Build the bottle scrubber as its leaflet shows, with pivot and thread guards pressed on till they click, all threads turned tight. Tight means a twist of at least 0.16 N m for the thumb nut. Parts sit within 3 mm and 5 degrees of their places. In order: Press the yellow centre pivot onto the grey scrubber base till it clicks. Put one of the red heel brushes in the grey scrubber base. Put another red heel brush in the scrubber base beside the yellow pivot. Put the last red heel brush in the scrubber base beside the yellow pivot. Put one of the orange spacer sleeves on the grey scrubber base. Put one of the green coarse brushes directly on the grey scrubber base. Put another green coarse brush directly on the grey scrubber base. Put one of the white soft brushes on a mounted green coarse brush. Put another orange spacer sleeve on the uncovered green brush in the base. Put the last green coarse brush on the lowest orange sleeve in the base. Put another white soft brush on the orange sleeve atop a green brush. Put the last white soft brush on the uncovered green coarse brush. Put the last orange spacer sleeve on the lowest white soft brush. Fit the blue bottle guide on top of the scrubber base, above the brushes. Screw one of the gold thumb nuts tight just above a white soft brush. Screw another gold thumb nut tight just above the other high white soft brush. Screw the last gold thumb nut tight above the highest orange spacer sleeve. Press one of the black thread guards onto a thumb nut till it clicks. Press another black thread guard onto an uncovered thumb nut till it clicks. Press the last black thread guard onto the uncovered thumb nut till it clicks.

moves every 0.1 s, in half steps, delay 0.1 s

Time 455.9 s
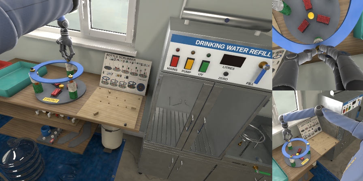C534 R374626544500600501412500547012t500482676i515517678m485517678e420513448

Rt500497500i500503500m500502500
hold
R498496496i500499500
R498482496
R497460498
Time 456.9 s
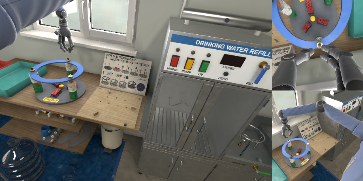C534 R377606541500600501412500547021t500478676i515520678m485521678e428496444

R568508435e603486476
R572528430497500501500e604500474
R569534431e596506473
R566538431
R567536429
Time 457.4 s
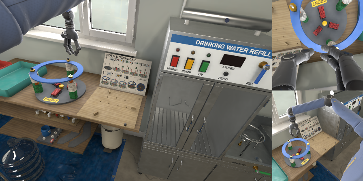C534 R396610524500600501412500547021t500478676i515520678m485521678e457494436

R569536431
R568534432e581510463
R568536432e576510460
R568536432e578520456
R569536431e581532456
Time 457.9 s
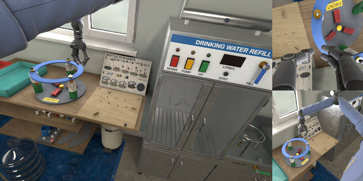C534 R415620505500600501412500547021t500478676i515520678m485521678e481498424

R568534432
R568538432
R568536432
R568534432
R568534432e563516443
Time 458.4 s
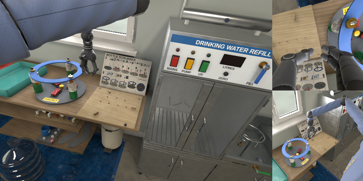C534 R435630487500600501412500547021t500478676i515520678m485521678e502505409

R568536432e559514441
R568536432
R568534432
R568534432
R566536431
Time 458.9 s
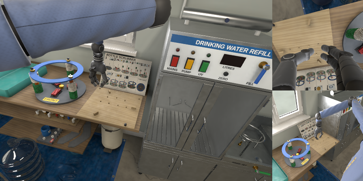C534 R454640468500600500412500547021t500478676i515520678m485521678e519510391

R567536434
R568536432e552536424
R566536431e552550417
R567536434
R569536433
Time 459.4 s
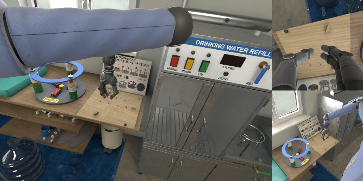C534 R473651450500600500412500547021t500478676i515520678m485521678e533521370

R568534432
R566536431
R567536434500500500500
R565538436
R563540439
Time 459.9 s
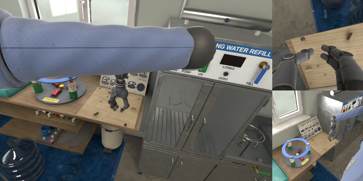C534 R493661432500600500412500547021t500478676i515520678m485521678e541527347

R554538445
R533534462
R516526480
hold
R501504496
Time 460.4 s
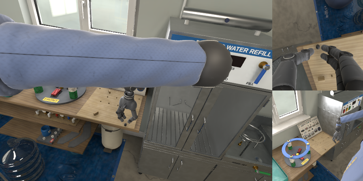C534 R503670422500600500412500547021t500477676i515520678m485521678e543530338

hold
hold
hold
R497504498
R497508498
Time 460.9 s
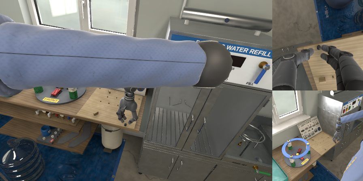C534 R504670421500600500412500547021t500477676i515520678m485521678e543530338

R497510498
R497510498
R497512498
R495512497
R495510497
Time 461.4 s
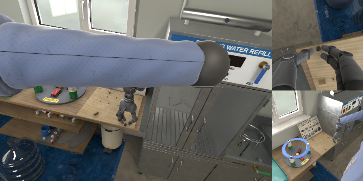C534 R503673421500600500412500547021t500477676i515520678m485521678e543530339

R497510498
R497510498
R497510498e499512497
R498510499e501514496
R499512497
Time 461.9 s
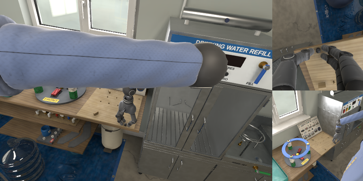C534 R503676421500600500412500547021t500477676i515520678m485521678e543532340

R498510499
hold
R498500499t500501500
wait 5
Rt500505500i500495500m500496500
hold
R497498498m500496500
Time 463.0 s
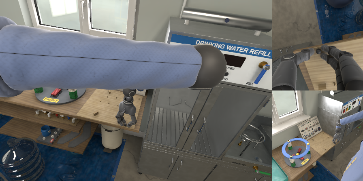C534 R503677421500600500412500547016t500480676i515518678m485519678e543533340

Rt500504500i500495500m500496500
R498500499t500504500i500495500m500496500
Rt500504500i500495500m500496500
Rt500504500i500495500m500495500
Rt500501500i500499500m500499500
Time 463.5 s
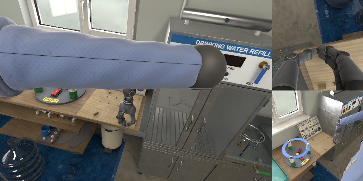C534 R503677421500600500412500547005t500486677i515512678m485514678e543533340

Rt500503499i500498499m500498499
Rt500506497i500496498m500496498
Rt500508496i500495497m500495497
Rt500507497m500495498
Ri500496499m500494498
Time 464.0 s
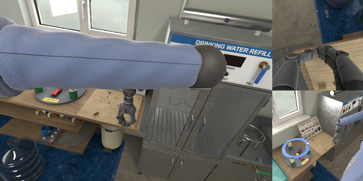C534 R503677421500600500412500547001t500488676i515509677m485514678e543533340

Rt500504499i500499500m500495498
Rm500494498
hold
hold
R494480501
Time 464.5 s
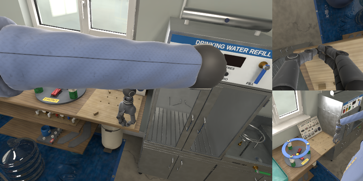C534 R503677421500600500412500547001t500488676i515509677m485513678e543533340

R484460509
R460450524
R438448538t500505498
R425450546t500506498i500498500m500494498
R421454548t500507497i500497499m500493497
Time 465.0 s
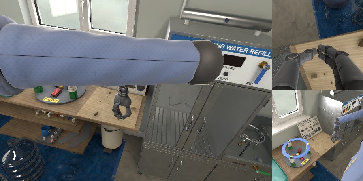C534 R491664429500600501412500547001t500488676i515509677m485513678e541531347

R420458550e476482578
R420460550m500492497
R419460552
R420462550
R420460550e464482577
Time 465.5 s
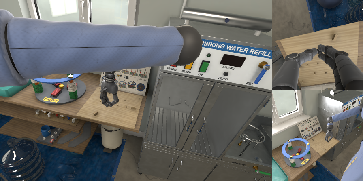C534 R469653444500600500412500547000t500488676i515509677m485513678e533527368

R419460552e459478578
R419460552e457480577
R419462549e455484573
R419460549e452480571
R420462550e448480569
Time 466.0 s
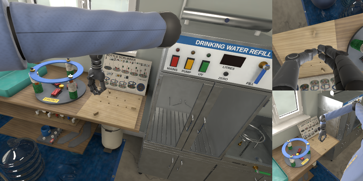C534 R447641458500600500412500547000t500488676i515509677m485513678e521521390

R420462550e443464570
R420462550
R419458552
R421460548
R420458550
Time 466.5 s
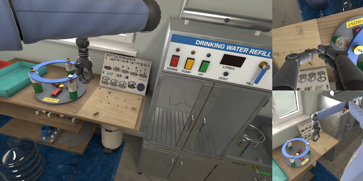C534 R425630473500600500412500547000t500488676i515509677m485513678e505514409

R419460552
R421464548e411412553
R426470544e413412547
R441472537501500498500e428444531
R464486521e461486512
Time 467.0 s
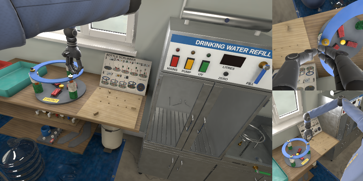C534 R405622486500600500412500547000t500488676i515509677m485513678e485502424

R489502505e486504500
Re495502497
hold
hold
hold
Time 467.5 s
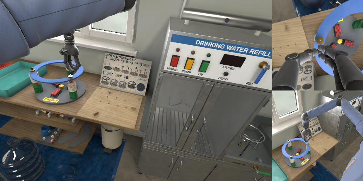C534 R404621487500600500412500547000t500488676i515509677m485513678e483502424

hold
R498504496
hold
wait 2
R498500496
R496500492
